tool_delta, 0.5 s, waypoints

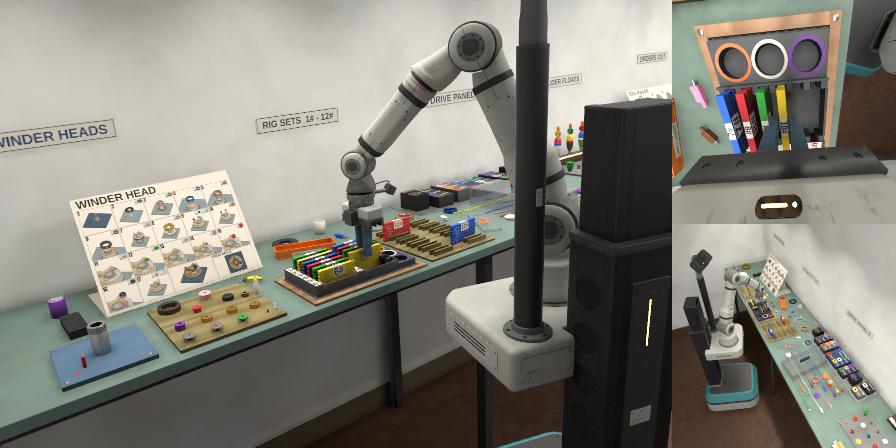R 34 458 1286, 0 100 0, 56 0 -83, 14. Base. Camera 509, -2 28 96, 100 8 0

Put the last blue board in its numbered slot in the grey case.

R546504460501500499500
